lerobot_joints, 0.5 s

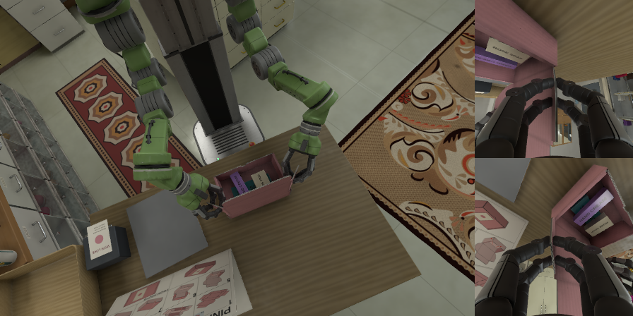R joints 1 17 72 36 66 -133 -77, 651 -138 1064, 31 28 -91, -67 74 0, 0, tips 18 -9 144, 18 4 143, -18 7 143, -18 -6 143. L joints 7 -5 65 59 69 -100 -103, 652 117 1012, 55 -54 -64, 70 71 0, 0, tips 18 7 144, 18 -5 143, -18 -7 144, -18 6 144. Torso joints 694. Base. Camera 837 -42 1771, -39 2 -92, 37 92 -13
{"right_j1.pos": 1.3, "right_j2.pos": 16.8, "right_j3.pos": 71.6, "right_j4.pos": 36.1, "right_j5.pos": 66.1, "right_j6.pos": -132.9, "right_j7.pos": -77.3, "right_grip.pos": 0, "right_thumb_x.pos": 18.3, "right_thumb_y.pos": -8.6, "right_thumb_z.pos": 143.9, "right_index_x.pos": 18.4, "right_index_y.pos": 4.2, "right_index_z.pos": 142.7, "right_middle_x.pos": -18.4, "right_middle_y.pos": 6.6, "right_middle_z.pos": 143.4, "right_ring_x.pos": -18.4, "right_ring_y.pos": -6.3, "right_ring_z.pos": 143.2, "left_j1.pos": 7.4, "left_j2.pos": -4.7, "left_j3.pos": 64.6, "left_j4.pos": 58.7, "left_j5.pos": 68.7, "left_j6.pos": -100.3, "left_j7.pos": -103.4, "left_grip.pos": 0, "left_thumb_x.pos": 18.4, "left_thumb_y.pos": 7.3, "left_thumb_z.pos": 144.3, "left_index_x.pos": 18.4, "left_index_y.pos": -5.3, "left_index_z.pos": 143.5, "left_middle_x.pos": -18.4, "left_middle_y.pos": -6.7, "left_middle_z.pos": 143.9, "left_ring_x.pos": -18.4, "left_ring_y.pos": 6.0, "left_ring_z.pos": 144.1, "t1.pos": 693.6, "forward.pos": 0.0, "left.pos": 0.0, "turn_left.pos": 0.0}

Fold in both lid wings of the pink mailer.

{"right_j1.pos": -7.9, "right_j2.pos": 8.6, "right_j3.pos": 78.2, "right_j4.pos": 39.6, "right_j5.pos": 44.6, "right_j6.pos": -127.0, "right_j7.pos": -44.8, "right_grip.pos": 0, "right_thumb_x.pos": 18.3, "right_thumb_y.pos": 9.5, "right_thumb_z.pos": 133.8, "right_index_x.pos": 18.4, "right_index_y.pos": -20.2, "right_index_z.pos": 127.0, "right_middle_x.pos": -18.4, "right_middle_y.pos": -19.4, "right_middle_z.pos": 127.4, "right_ring_x.pos": -18.4, "right_ring_y.pos": 19.3, "right_ring_z.pos": 127.4, "left_j1.pos": -10.1, "left_j2.pos": -18.6, "left_j3.pos": 68.9, "left_j4.pos": 71.7, "left_j5.pos": 24.7, "left_j6.pos": -85.0, "left_j7.pos": -65.3, "left_grip.pos": 0, "left_thumb_x.pos": 18.5, "left_thumb_y.pos": -11.2, "left_thumb_z.pos": 133.9, "left_index_x.pos": 18.4, "left_index_y.pos": 21.0, "left_index_z.pos": 127.5, "left_middle_x.pos": -18.4, "left_middle_y.pos": 22.5, "left_middle_z.pos": 125.0, "left_ring_x.pos": -18.4, "left_ring_y.pos": -22.9, "left_ring_z.pos": 125.2, "t1.pos": 693.5, "forward.pos": 0.1, "left.pos": -0.1, "turn_left.pos": 0.0}
